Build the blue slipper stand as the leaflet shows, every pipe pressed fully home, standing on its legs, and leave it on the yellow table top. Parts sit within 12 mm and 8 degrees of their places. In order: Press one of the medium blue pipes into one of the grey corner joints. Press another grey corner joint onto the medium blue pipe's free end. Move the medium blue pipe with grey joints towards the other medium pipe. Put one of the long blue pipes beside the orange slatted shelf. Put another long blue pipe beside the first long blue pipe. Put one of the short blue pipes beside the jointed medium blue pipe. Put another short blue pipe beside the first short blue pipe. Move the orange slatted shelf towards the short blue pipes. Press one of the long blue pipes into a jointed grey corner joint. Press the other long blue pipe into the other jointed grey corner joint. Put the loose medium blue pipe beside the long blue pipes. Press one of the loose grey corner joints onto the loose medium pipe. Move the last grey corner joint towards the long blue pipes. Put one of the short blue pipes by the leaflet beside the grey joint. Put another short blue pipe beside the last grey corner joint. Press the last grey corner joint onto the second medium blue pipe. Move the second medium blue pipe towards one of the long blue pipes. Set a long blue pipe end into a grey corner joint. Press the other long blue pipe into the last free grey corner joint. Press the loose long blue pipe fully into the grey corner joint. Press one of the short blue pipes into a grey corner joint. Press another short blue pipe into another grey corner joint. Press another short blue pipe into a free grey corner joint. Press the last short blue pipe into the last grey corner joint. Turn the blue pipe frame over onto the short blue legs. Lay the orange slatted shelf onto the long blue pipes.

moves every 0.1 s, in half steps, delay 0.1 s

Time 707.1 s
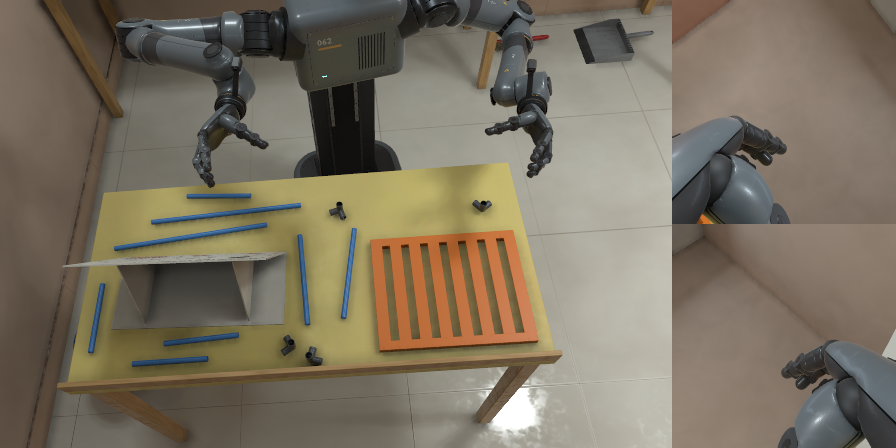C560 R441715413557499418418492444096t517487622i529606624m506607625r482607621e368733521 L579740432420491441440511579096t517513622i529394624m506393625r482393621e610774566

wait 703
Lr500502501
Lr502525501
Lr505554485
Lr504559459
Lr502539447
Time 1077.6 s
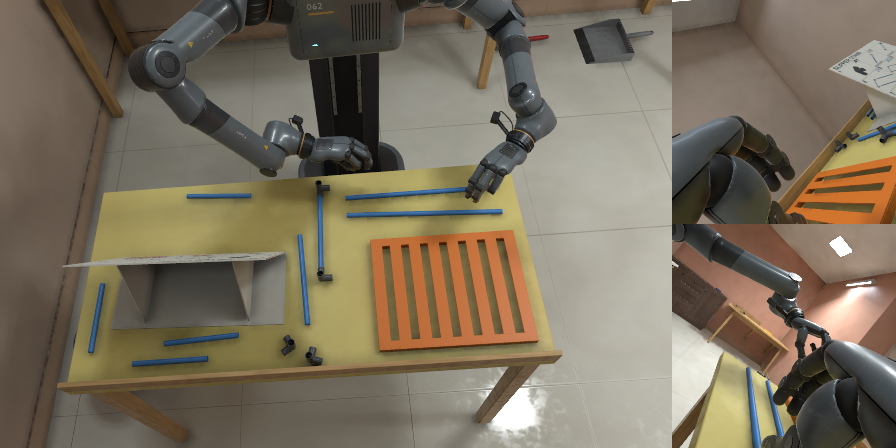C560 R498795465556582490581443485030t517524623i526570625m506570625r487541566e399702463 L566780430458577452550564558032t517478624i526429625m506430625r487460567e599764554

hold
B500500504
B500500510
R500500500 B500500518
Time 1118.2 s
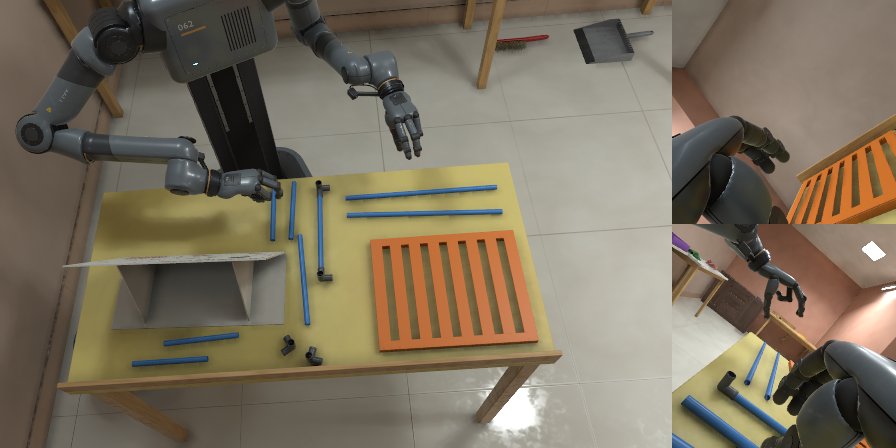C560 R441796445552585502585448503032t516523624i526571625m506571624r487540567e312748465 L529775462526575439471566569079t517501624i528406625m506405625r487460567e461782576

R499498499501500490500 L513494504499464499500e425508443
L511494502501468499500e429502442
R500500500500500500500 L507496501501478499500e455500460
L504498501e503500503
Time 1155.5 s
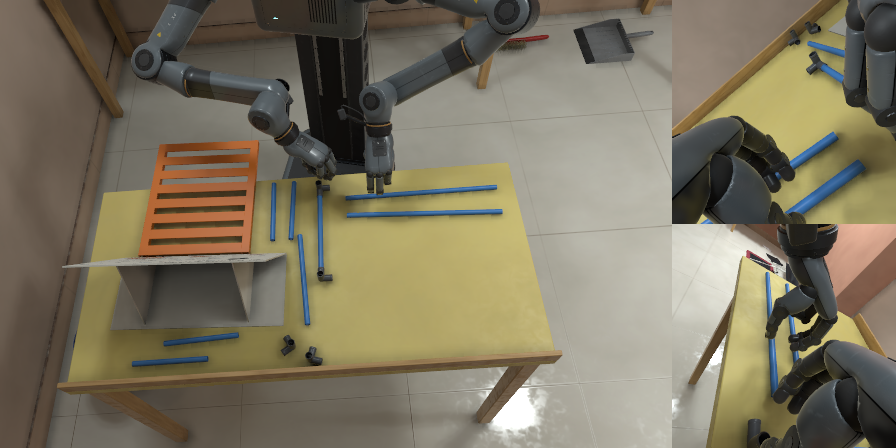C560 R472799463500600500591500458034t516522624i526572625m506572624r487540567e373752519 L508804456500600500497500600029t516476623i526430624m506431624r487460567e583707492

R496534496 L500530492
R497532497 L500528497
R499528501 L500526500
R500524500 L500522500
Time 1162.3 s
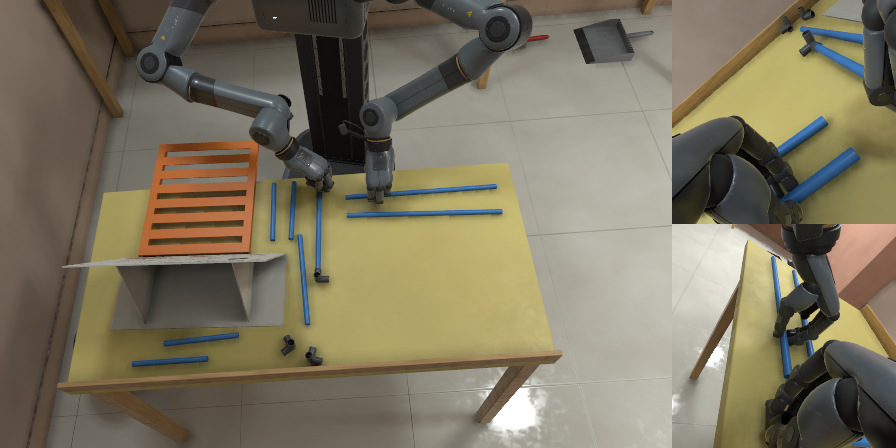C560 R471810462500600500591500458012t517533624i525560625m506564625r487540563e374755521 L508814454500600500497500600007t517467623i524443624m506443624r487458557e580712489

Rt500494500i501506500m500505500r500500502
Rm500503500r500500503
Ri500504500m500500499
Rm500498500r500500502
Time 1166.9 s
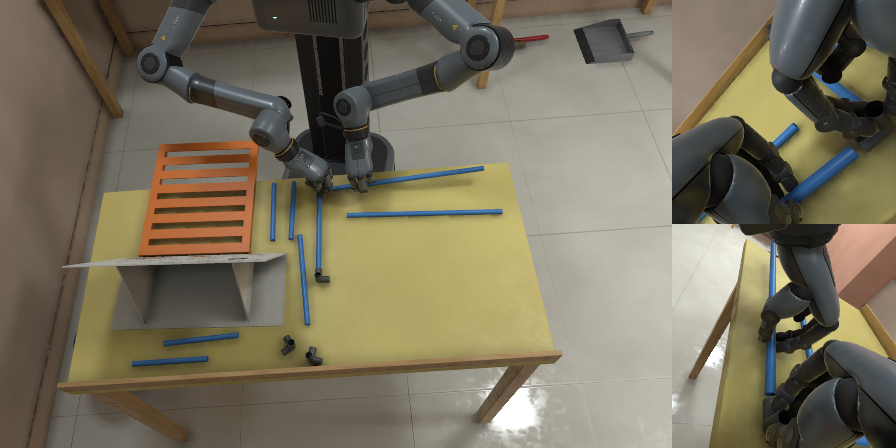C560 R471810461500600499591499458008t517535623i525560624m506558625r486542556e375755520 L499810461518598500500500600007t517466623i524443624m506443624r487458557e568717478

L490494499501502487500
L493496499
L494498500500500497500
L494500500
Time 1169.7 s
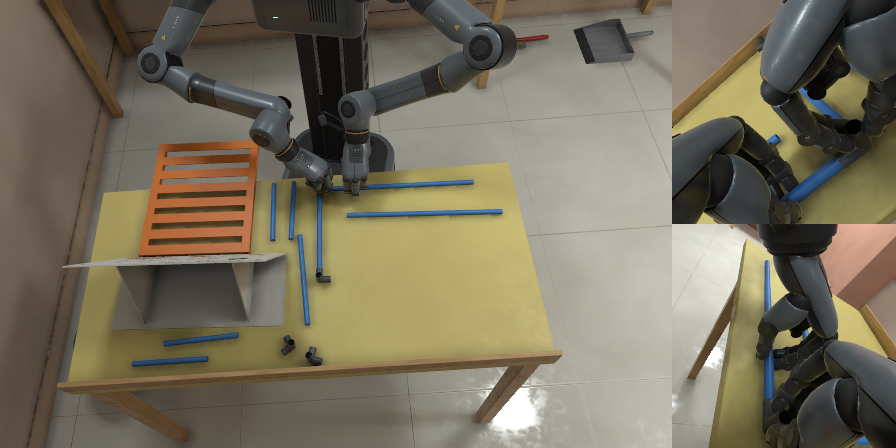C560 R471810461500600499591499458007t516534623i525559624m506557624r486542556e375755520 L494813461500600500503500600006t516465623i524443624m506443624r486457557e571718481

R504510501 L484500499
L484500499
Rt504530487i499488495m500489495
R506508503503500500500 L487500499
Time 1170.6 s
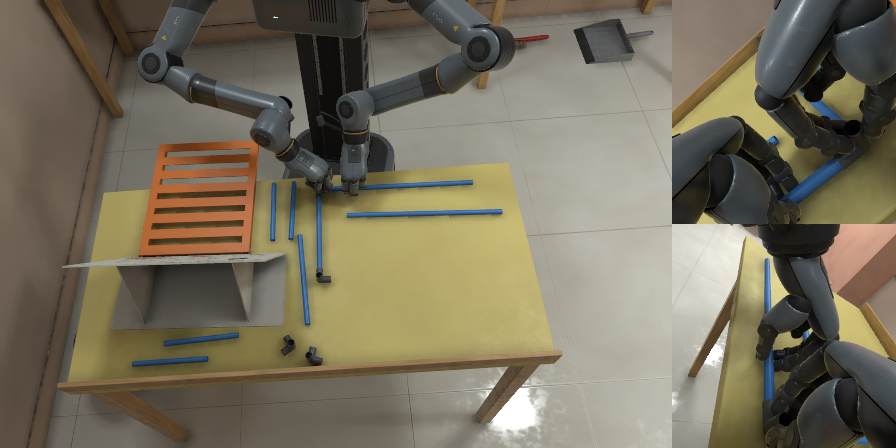C560 R471810461499600499591500458007t516533623i524557623m506556624r486542556e375755520 L493813461500600500503500600006t515465623i524443624m506443624r486457557e571718480

R499506501 L508498500
R499506501 L511500499
R496504502 L513500498
L510500498
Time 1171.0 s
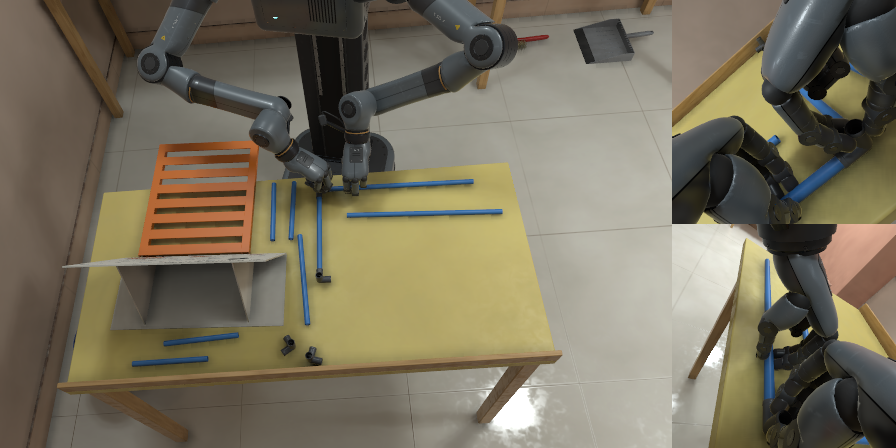C560 R471810461500600499591499458007t516535623i525559624m506558624r486542556e375755520 L494813461499600500504500600006t516465623i524443624m506443624r486457557e573717482

Ri499485494m500486493
hold
hold
R497504500 L507500501
R499504501
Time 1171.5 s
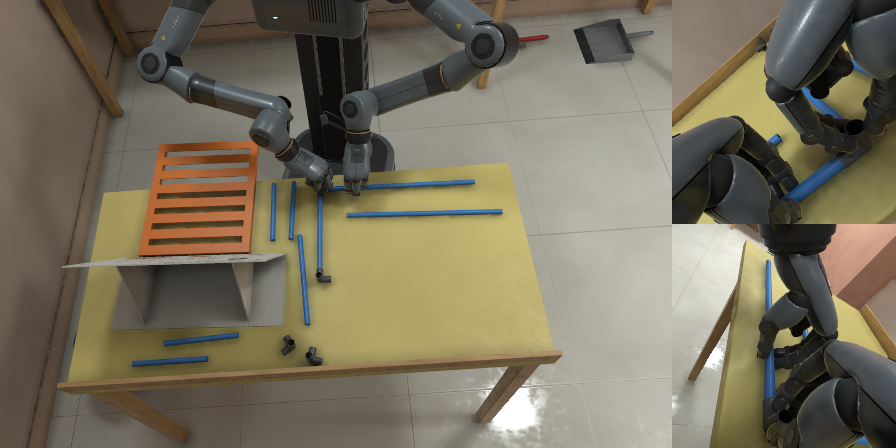C560 R471810461501600500591499458007t516536623i525560624m506559625r486542556e375755520 L494813461499600500504500600006t517465623i524443624m506443624r486457557e573717482

R502502504 L510500504
R506500505 L512498505
R507498507 L512498508500498500500
R510496506500498500500 L512498508
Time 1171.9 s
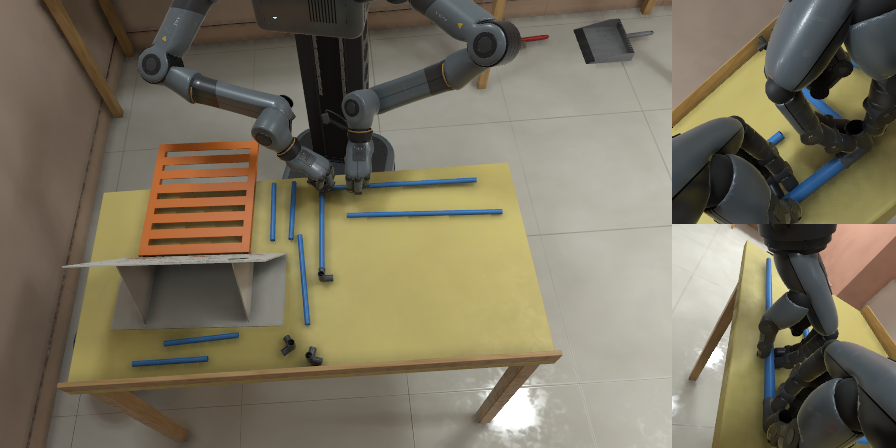C560 R472810462500600500591500458007t516536623i525560624m506559625r486542556e375756520 L496812462499600500504500600006t516465623i524443624m506443624r486457557e574717483

R510498506 L512500508
R510500506501498501500 L510500506499498499500
R509502505 L510502506
R509502505500498500500 L509502505500498500500
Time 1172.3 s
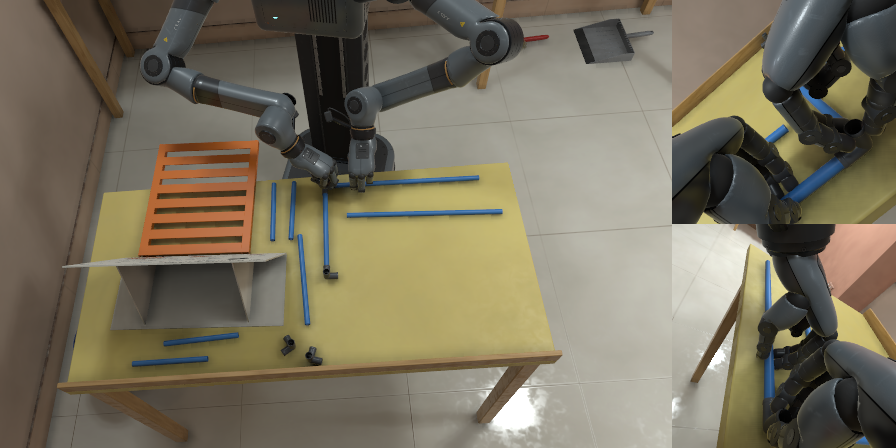C560 R475810464500600500591500459007t516536623i525560624m506558625r486542556e377756519 L498813464499600499503501600006t516465623i524443624m506443624r486457557e576717485

L507500504
R503500503 L506500503
hold
hold
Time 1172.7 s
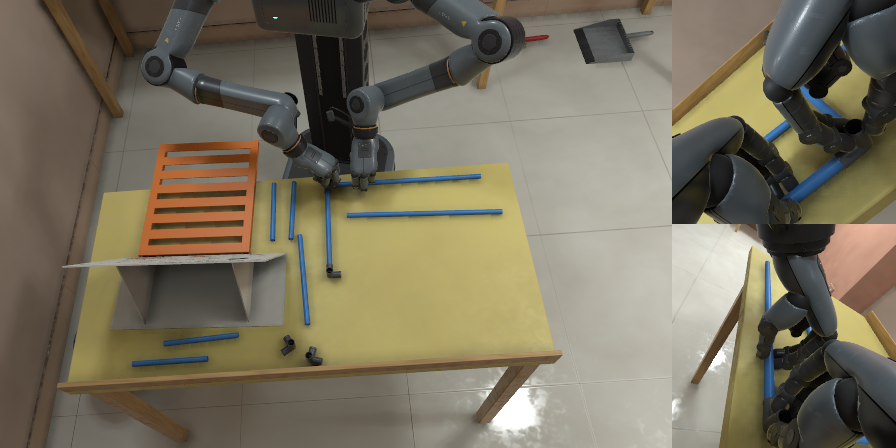C560 R476810464500600500592499460007t516536623i525560624m506558625r486542556e377756519 L499813464499600500502500600006t516465623i524443624m506443624r486457557e577717485

hold
Rt502514495i499492497m500492497 Lt502485495i499508497m500507497
Rt500501500i500499500m500499500 Lt500499500i500501500m500501500
Rt500499500i500501500m500501500 Lt500501500i500499500m500499500
Rt500499500i500501500m500502500 Lt500501500i500498500m500498500
R500500500t500498499i500502499m500502499 Lt500501499i500498499m500498499
Rt500498500i500502500m500502500 Lt500502500i500497500m500497500
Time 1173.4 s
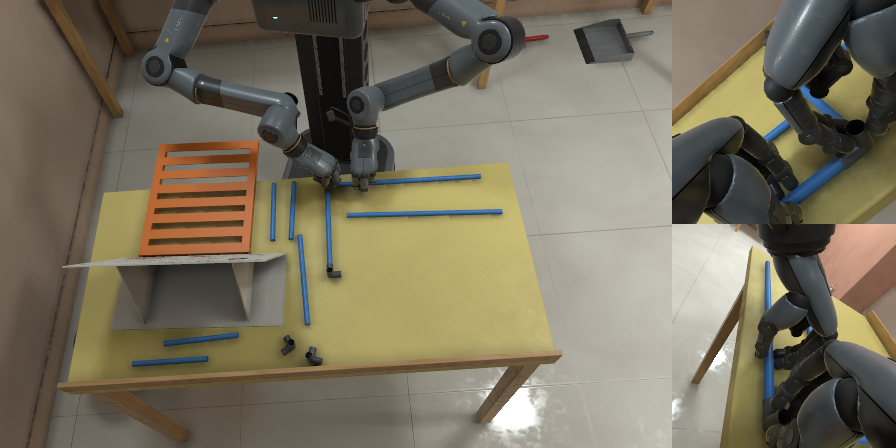C560 R476810464500600500592500460012t516534623i525563625m506561625r486542556e377756519 L499813464499600500502500600011t516468623i525441625m506441625r486457557e577717485

Rt500491500i501509500m500510499r500499504 Lt500508500i501492500m500491500r500501504
Rt500489501i501510501m500511500r500498506 Lt500511500i501488500m500488500r500501505
Ri501507500r500498507 Lt500508500m500490500r500501505
Ri500502500r500499505 Lr500501505
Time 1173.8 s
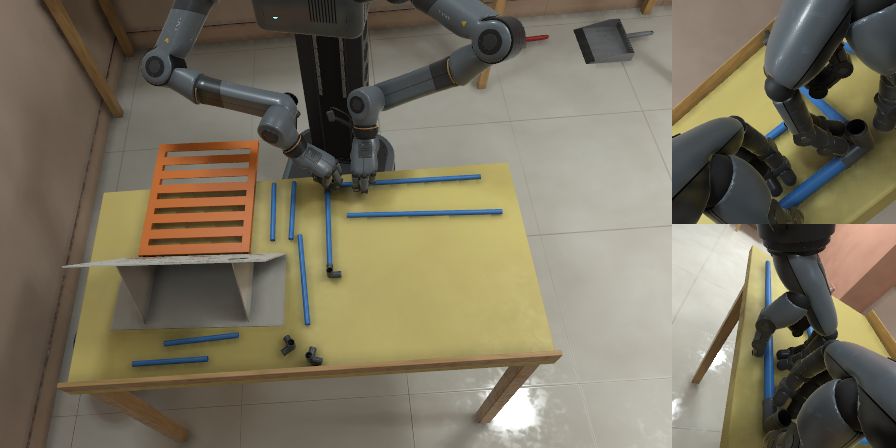C560 R476810464500600500592500460030t516525623i526572625m506571624r487541561e377756519 L499813464499600500502500600029t516476623i526431624m506431624r487458561e577717485

Rr500500504 Lr500501504
Lr500501504
R500496500r500500502 L500496500
R499488501 L500488500
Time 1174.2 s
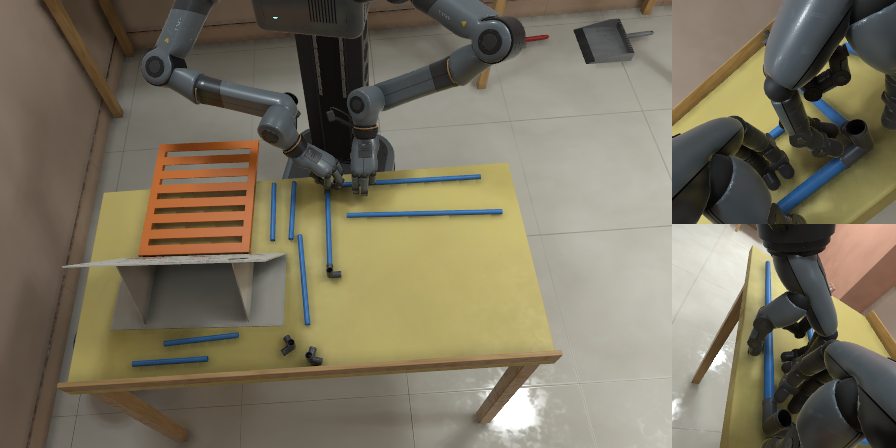C560 R476810464500600500592500460034t516522624i526572625m506573625r487540566e377756519 L499813464499600500502500600034t516478623i526428624m506428625r487459566e577716485

R499476501 L500476500e500482500
R499462499 L499460499
R492452488498500496500 L493452493496500499500i500499500
R480448474495500490500 L485452487489502501500t501494499i500502500m500503499r500500499
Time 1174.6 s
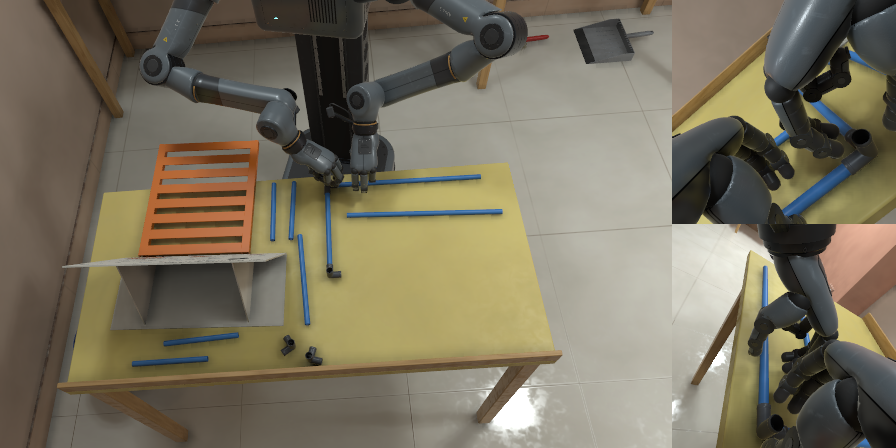C560 R475803464501600499592499460035t516521624i526572625m506573625r487540567e375754518 L499806464499600499502501600034t516478623i526428624m506428625r487460567e578712486

R465454455492500485500 L475460477480504501500t501498500i500501500m500502500r500501500
R452464436489502477500 L463470467472506502500t501496500m500502500r500501500
R442472427488502471500 L457478459468508503500t501489498i500505499m500506499r500500498
R436478427487504470500 L454482456465510503500t500501500i500499500m500501500r500499500e466522469
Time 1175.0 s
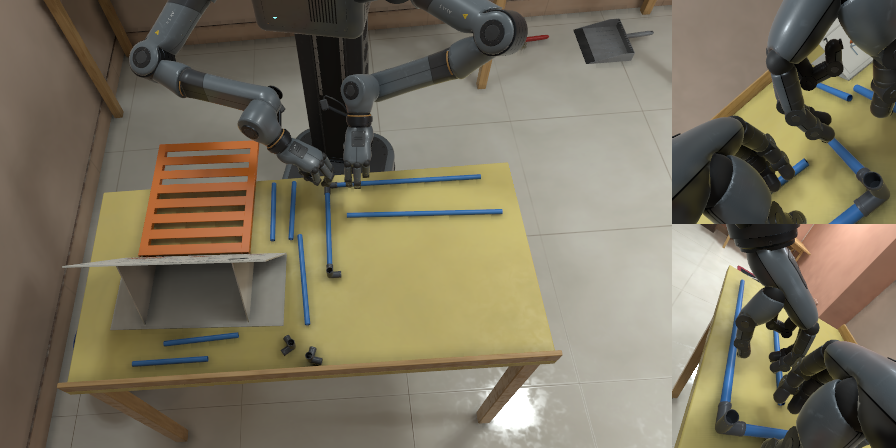C560 R468794453515599493590484460035t516521624i526572625m506573625r487540567e369749521 L493798458498598483505517598029t517475623i526429624m506430624r487460566e574714483

R433484446484508470500 L455486460465510503500t500495499i500503500m500503499r500499499e459524468
R431494476484512473500 L454486467465510503500t499506502i500499501m500497501r500500502
R427504504484518475500 L454488491468510503500
R424512531487522478500 L454494521472512504500t500505501
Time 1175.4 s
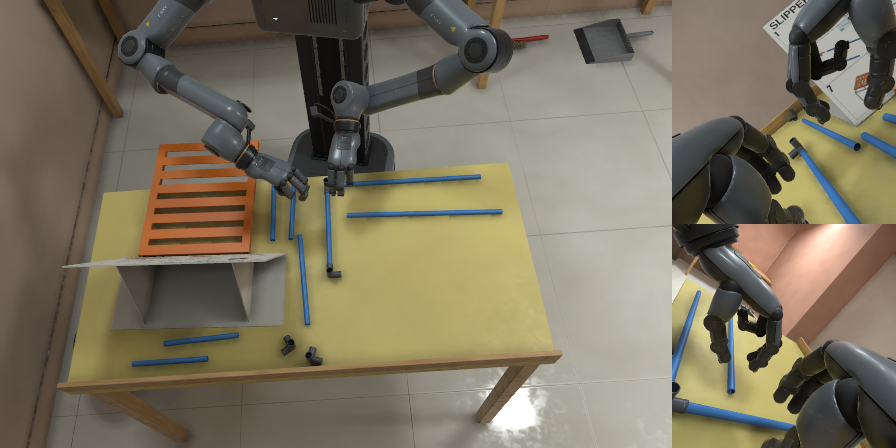C560 R454791443534592481581461457035t516521624i526572625m506573625r487540567e361749533 L483795449493591458512542590025t517472623i526431624m506432624r487460566e566720477

R426516544488524481500 L459500546478516504500e464536484
R436516545489522482500 L464504564485516502500
R451512537491518486500 L474504560487512502500
R467510525494512492500 L484506542493508502500
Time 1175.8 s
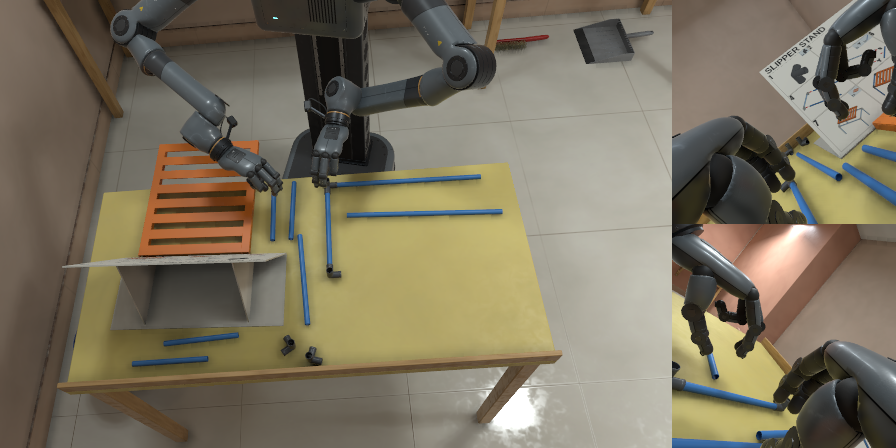C560 R439794451542584466567446449035t516521624i526572625m506573625r487540567e354747552 L474794459486583447520555581029t517476624i526430625m506430625r487460567e559729474

R484506512498506496500 L491504522497504500500
R495502503500502497500 L498502509500502500500
hold
L500500500
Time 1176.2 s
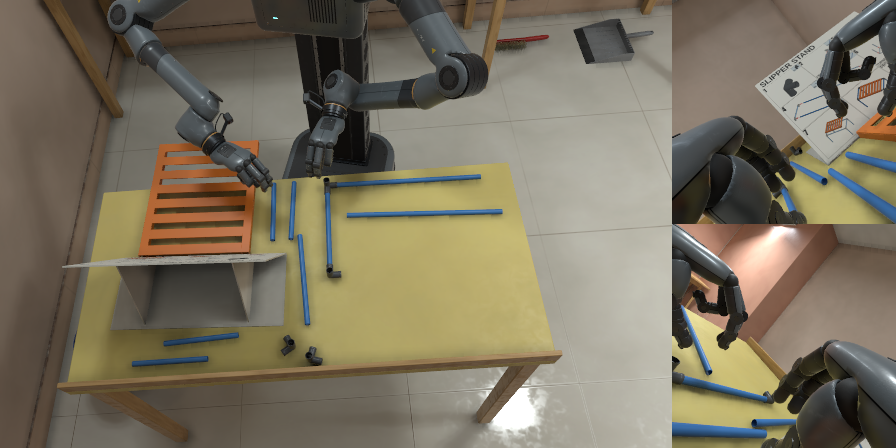C560 R436795453544582463562442447035t516521624i526572625m506573625r487540567e353745554 L472795463484582445522557579029t517476624i526430625m506430625r487460567e558731474

hold
hold
B500500501
B500500508
B500500519
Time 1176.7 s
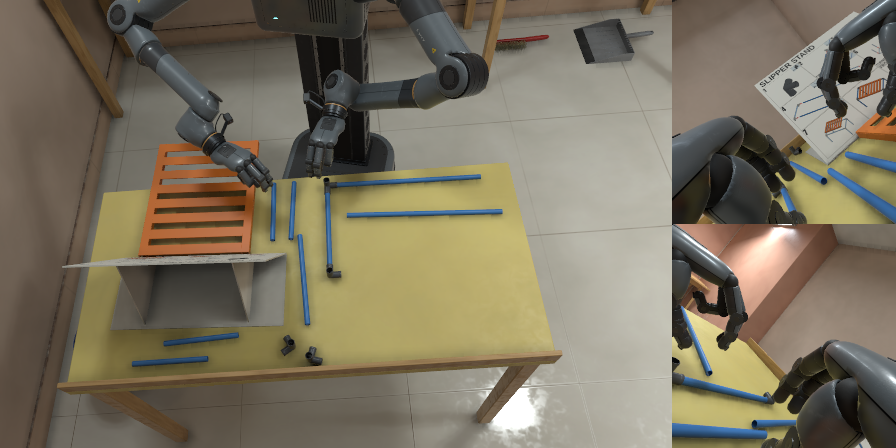C560 R437795453544582463563442448035t516521624i526572625m506573625r487540567e353745554 L473795463485582445521557579029t517476624i526430625m506430625r487460567e558731475

B500500525
R503500500 L503500500 B500500518
B502500511
B506500517
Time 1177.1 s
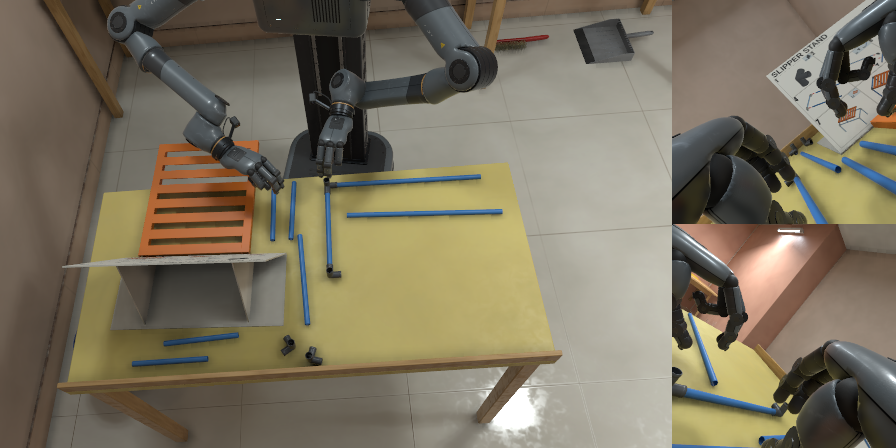C560 R444795451546582466566443451035t516521624i526572625m506573625r487540567e354746547 L479795463487582444517557580029t517476624i526430625m506430625r487460567e563730479

B511500532
B515501548
R504502496 L505502497 B518501560
B521501569
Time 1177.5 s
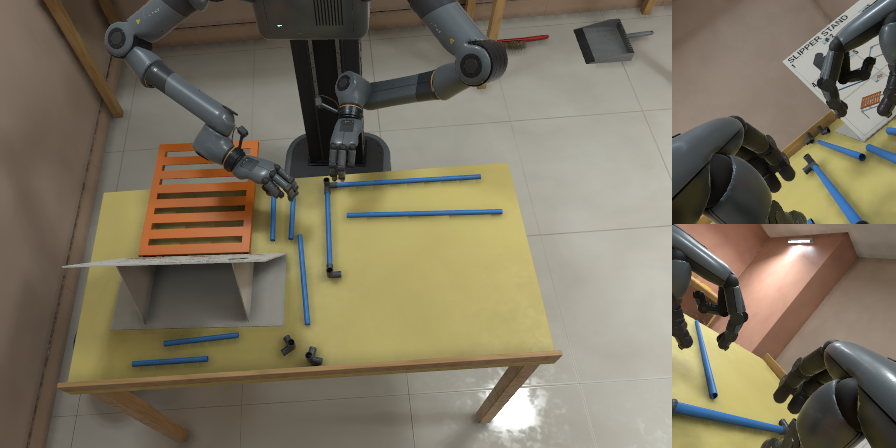C560 R458795442550582472571442460035t516521624i526572625m506573625r487540567e357746525 L492795458495582443507557582029t517476624i526430625m506430625r487460567e574730485

R503500500 B523502572
B523502573
B522502571
B520501563
